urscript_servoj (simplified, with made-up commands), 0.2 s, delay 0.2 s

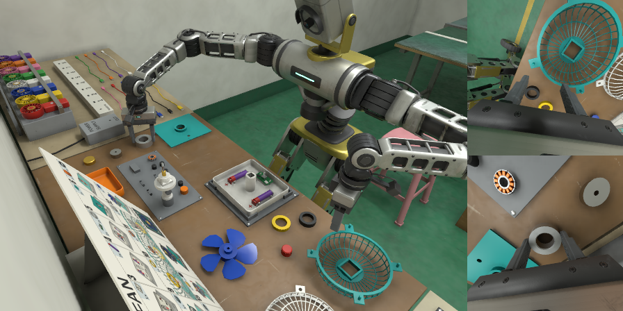R joints 89 58 -103 78 -88 76 -40, 494 -384 24, 0 0 -100, 87 -49 0, 59. L joints 119 89 -120 136 -90 89 -28, 286 324 100, 0 0 -100, 96 27 0, 64. Torso joints 335. Base. Camera 845 585 718, -49 -61 -62, -79 61 2
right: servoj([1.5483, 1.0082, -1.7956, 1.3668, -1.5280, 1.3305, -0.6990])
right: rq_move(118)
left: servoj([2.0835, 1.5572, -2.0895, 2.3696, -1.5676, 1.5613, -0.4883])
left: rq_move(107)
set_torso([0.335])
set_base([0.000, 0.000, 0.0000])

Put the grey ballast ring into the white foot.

right: servoj([1.5722, 1.0172, -1.7901, 1.4160, -1.5360, 1.3558, -0.6580])
right: rq_move(141)
left: servoj([2.0839, 1.5604, -2.0893, 2.3706, -1.5683, 1.5619, -0.4901])
set_base([0.000, 0.000, 0.0001])
